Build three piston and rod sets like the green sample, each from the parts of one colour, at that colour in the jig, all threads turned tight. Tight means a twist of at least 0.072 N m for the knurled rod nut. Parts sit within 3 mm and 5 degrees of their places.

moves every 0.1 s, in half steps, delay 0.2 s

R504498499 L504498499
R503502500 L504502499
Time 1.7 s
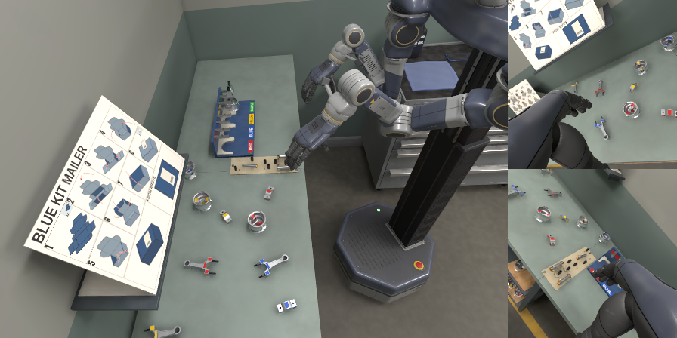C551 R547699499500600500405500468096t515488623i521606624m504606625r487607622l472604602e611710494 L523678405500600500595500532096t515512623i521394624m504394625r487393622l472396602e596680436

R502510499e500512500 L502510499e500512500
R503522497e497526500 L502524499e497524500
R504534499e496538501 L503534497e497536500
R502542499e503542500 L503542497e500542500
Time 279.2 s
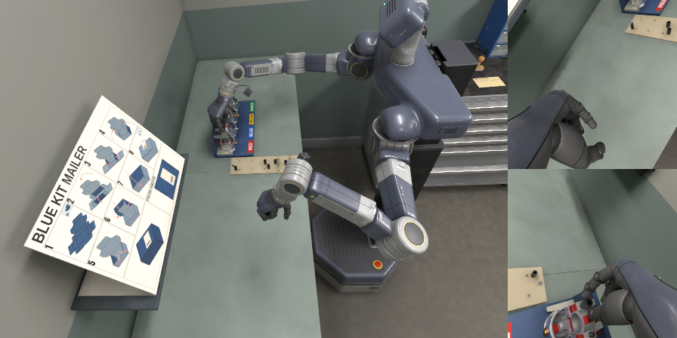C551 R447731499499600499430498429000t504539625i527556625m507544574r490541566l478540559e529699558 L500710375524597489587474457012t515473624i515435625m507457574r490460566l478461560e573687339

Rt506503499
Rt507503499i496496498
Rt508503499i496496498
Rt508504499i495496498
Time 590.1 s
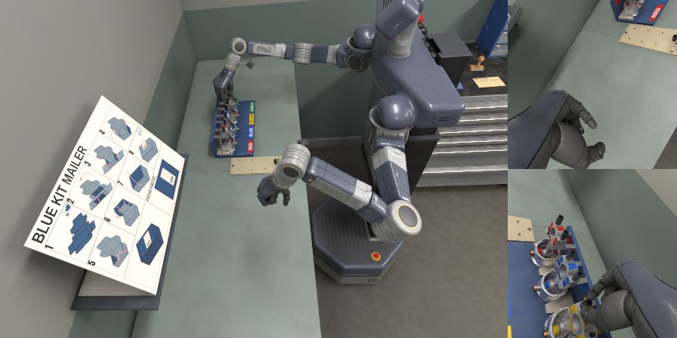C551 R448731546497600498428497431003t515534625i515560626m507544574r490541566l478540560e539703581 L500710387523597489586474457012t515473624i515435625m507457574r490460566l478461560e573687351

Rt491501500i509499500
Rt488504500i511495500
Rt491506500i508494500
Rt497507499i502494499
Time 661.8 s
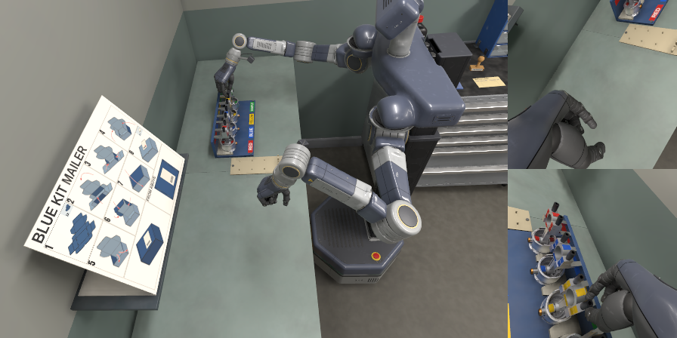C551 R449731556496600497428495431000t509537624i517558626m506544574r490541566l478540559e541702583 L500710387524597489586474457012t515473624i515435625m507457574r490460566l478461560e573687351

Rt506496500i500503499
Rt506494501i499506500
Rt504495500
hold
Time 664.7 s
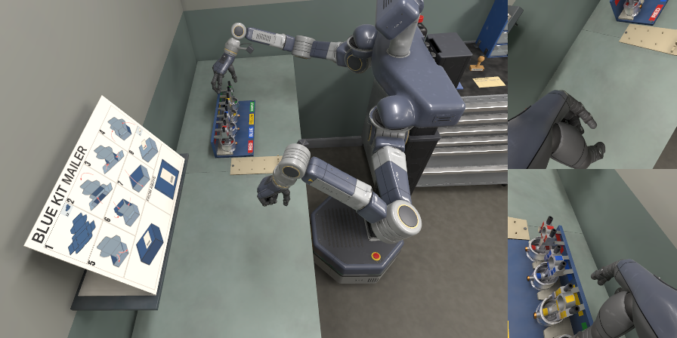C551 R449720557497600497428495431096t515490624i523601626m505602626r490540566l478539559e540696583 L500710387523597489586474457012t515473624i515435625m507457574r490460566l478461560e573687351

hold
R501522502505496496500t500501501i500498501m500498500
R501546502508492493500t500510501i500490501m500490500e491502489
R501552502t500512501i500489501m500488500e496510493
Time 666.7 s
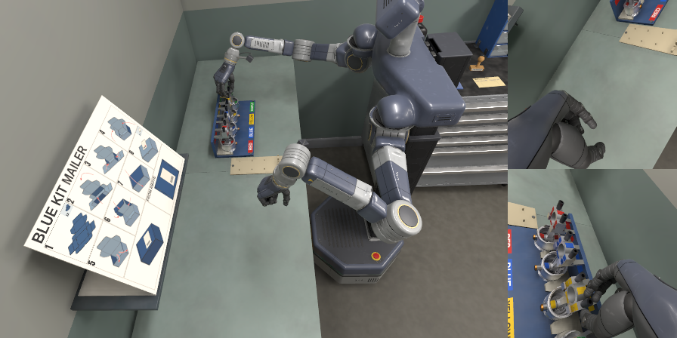C551 R449731557500600500430500428018t516529623i523562625m506563624r490540565l479539559e539699582 L500710387523597489586474457012t515473624i515435625m507457574r490460566l478461560e573687351

Rt499500501i501498501
Rt500505500i500496500m500495500
Rt500505500i500494500m500495500
Rt500504500m500495500
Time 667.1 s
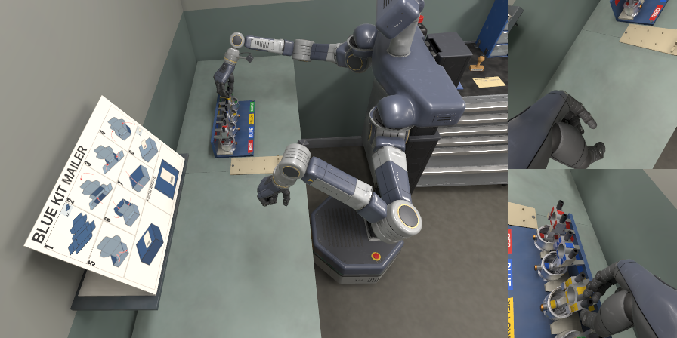C551 R449731557500600500430500428015t515531624i524560626m506560625r490540566l479539559e539699582 L500710387523597489586474457012t515473624i515435625m507457574r490460566l478461560e573687351

Rt500504500i500499500m500495500
Rt500504500i500501499m500499500
Rt500506498i499494498m500497498r500500499
Rt501512496i498490497m499494497r500500497l500500497
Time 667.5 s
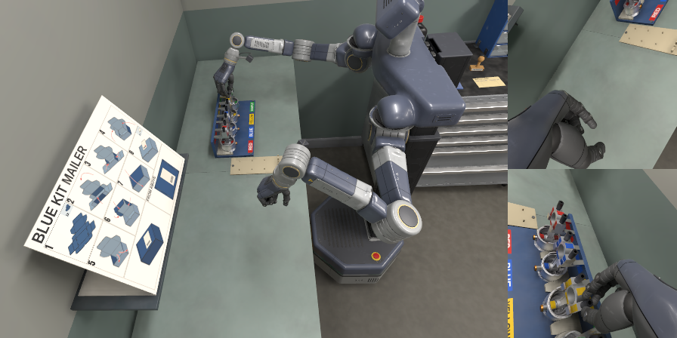C551 R449731557500600500430500428007t515535625i524558626m506556626r490540566l479539559e539699582 L500710387523597489586474457012t515473624i515435625m507457574r490460566l478461560e573687351

Rt501512495i498489497m499493496l501500497
R503500500500522500500t501513496m500493497r500500497
R504500502500560500500r500500497l501501498
R506500500500588500500t502513495l501500498e529542509
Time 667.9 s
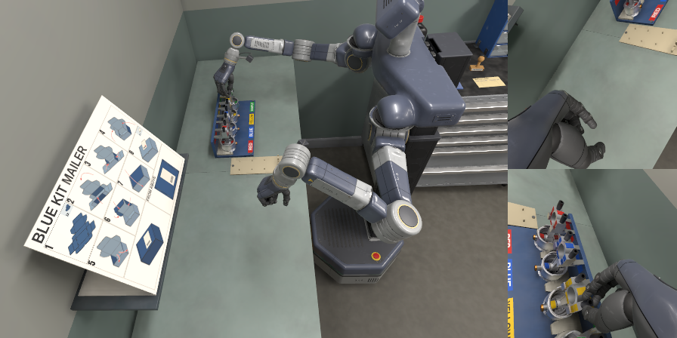C551 R449731557500600500430500428004t515537624i524556626m506555625r490540564l479539557e539700582 L500710387523597489586474457012t515473624i515435625m507457574r490460566l478461560e573687351

R506500500500598500500t503515495i498491497m499492496r500500497l500500498e512554487
R503500500500602500500t505517494i498490497m499489495r500500497l500500498
R503500500500604500500t507517494m499488494l500500498
R503498500500606500500t508517494i497491496m499488494r500501497l500501498
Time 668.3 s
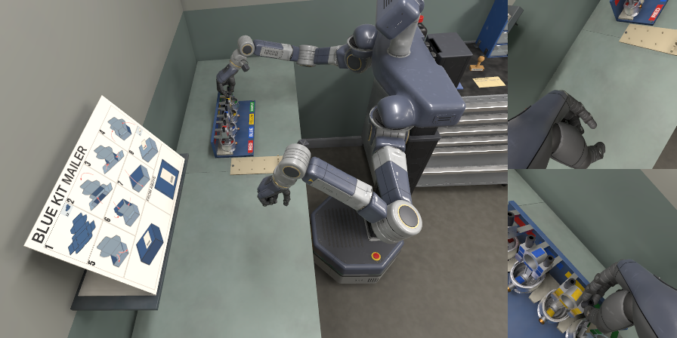C551 R449731556500600500401500487003t511538623i524554625m507557626r490540560l479540554e544708583 L501710387523597489586474457012t515473624i515435625m507457574r490460566l478461560e573687351

R503498500500608500500t509517493l500501498
R503498500500606500500t511517494m498487494
R504498502500570500500
R504496502503526500500t514516494m499486493r500502499l500501499
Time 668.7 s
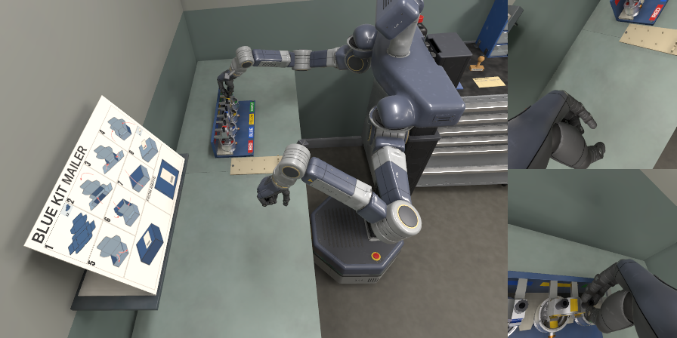C551 R449731556500600500421500562001t509539623i524552625m507557626r490541557l478541552e538708576 L500710387524597489586474457012t515473624i515435625m507457574r490460566l478461560e573687351

hold
R505498503500500500500
R504498505
R504498502500500500500t505516494m500488494r499501500
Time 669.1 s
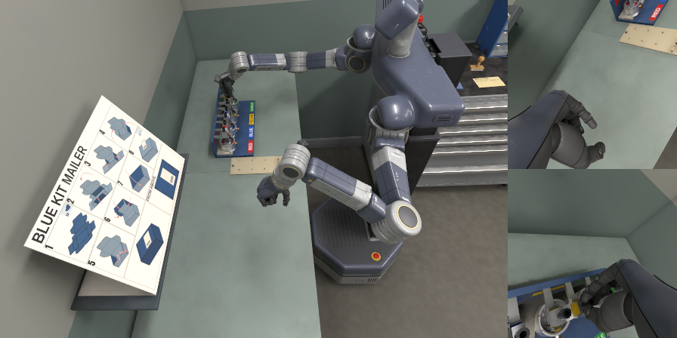C551 R449731556500600501436499577001t514539623i524552625m505557626r490542556l478542551e533707570 L500710387523597489586474457012t515473624i515435625m507457574r490460566l478461560e573687351

hold
R504498502t499513495
Rt496511496m500486493
hold
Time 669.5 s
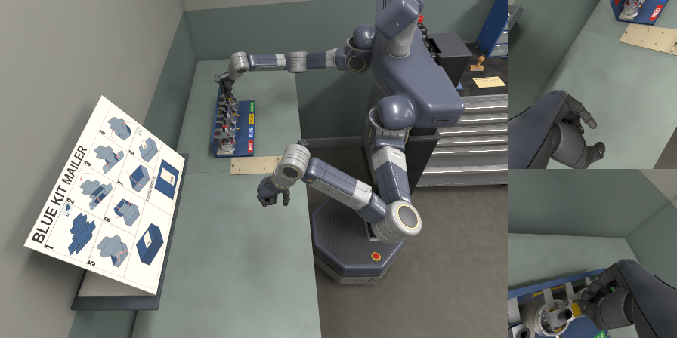C551 R449731556500600501436499577000t522542622i524552624m505558626r490543556l478542551e532707570 L500710387524597489586474457012t515473624i515435625m507457574r490460566l478461560e573687351

Rt497507497i499496498m500490495
Rt499502499i500499500m500497499
Rt500499499i500502500m500501500
Rt500497500i500504501m500502500
Rt500496500i500505500m500503500
Rt499494500i500506500m500503499
Rt497491501i500511500m500506499r500500503l500499501
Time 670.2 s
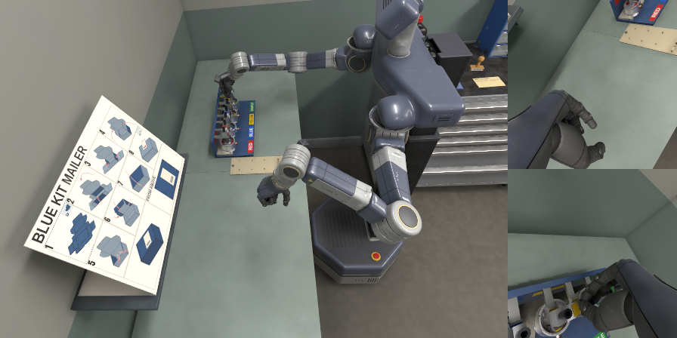C551 R449731555500600501436499577003t522540622i524554625m506561627r490543556l478542551e532706570 L500710387523597489586474457012t515473624i515435625m507457574r490460566l478461560e573687351

Rt495492501i500511500m500504499r500498506l501498505
R501500502t495494501i499508500r500499504l500498504
Rt496496501i500502501m501500500r500498505l501499506
R500500500499490498500t498498501i500498501r500499504
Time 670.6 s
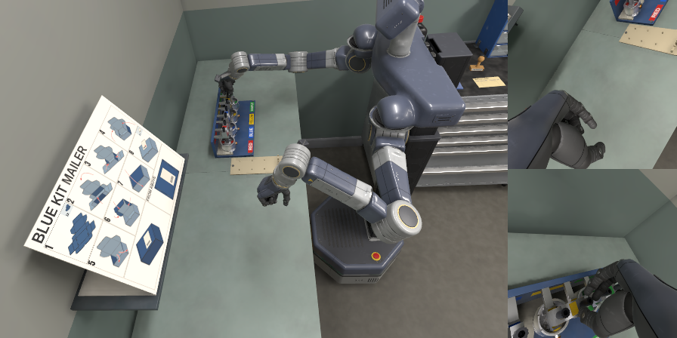C551 R450731556500600501436499577018t519532623i524565625m506566626r490543559l478541552e533706570 L500710387523597489586474457012t515473624i515435625m507457574r490460566l478461560e573687351

R503500503499450498500r500498503l501500504
R504498505497410500500r500500502
R505496506498394501500t499500500r500500502e553514552
R504498505498392501500e541504541
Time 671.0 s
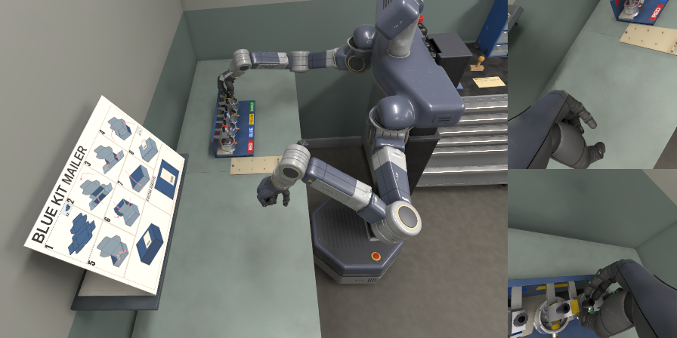C551 R449731556501600501425500566023t516528624i524566626m506566626r490540564l479539558e535708573 L500710387524597489586474457012t515473624i515435625m507457574r490460566l478461560e573687351

R503498503498396501500e525492529
R498498501498400501500
R498496501498402501500
R500498500498404501500
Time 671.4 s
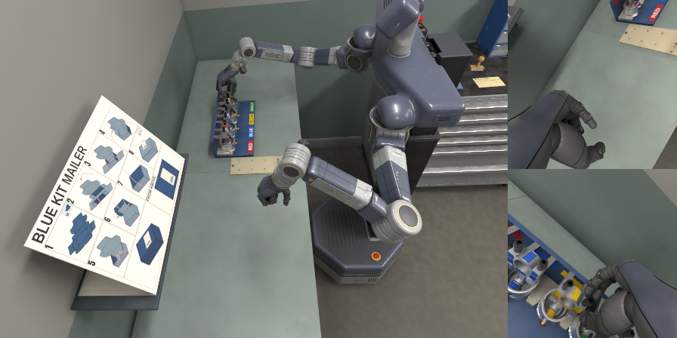C551 R450731557501600500400501493022t515528624i524565626m507566626r490540566l479539559e544709582 L501710387523597489586474457012t515473624i515435625m507457574r490460566l478461560e573687351

R501496502500422503500
R502498499500460503500
R503498500
hold
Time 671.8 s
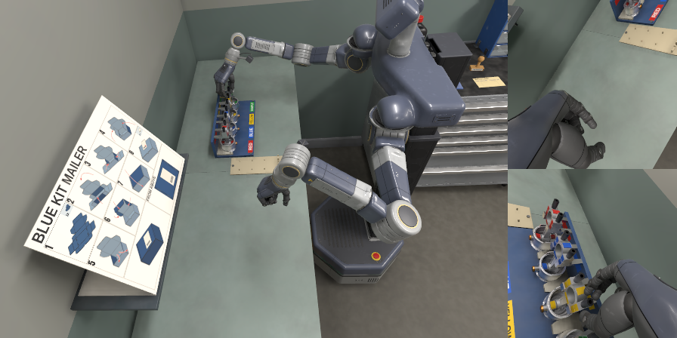C551 R449731557500600500429500430022t515528624i524565626m507566626r490540566l479539559e539704580 L500710387523597489586474457012t515473624i515435625m507457574r490460566l478461560e573687351

R504498502500500500500
hold
hold
hold
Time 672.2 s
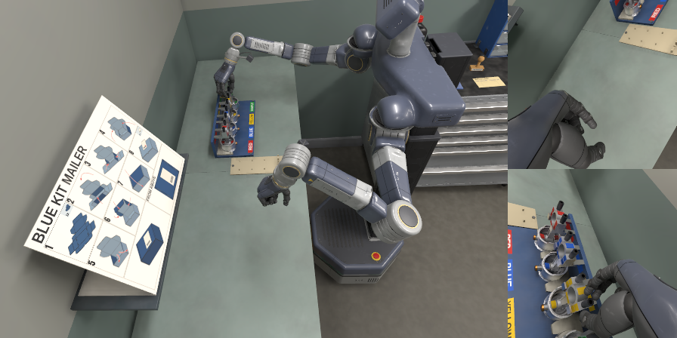C551 R449731557500600500430500428022t515528624i524565626m507566626r490540566l479539559e538703579 L500710387523597489586474457012t515473624i515435625m507457574r490460566l478461560e573687351

Rt500503500i500495500m500496500
Rt500505500i500493500m500494500
Ri500493500m500494500
Rt500505500i500493500m500494500
Rt500504500i500493500m500494500
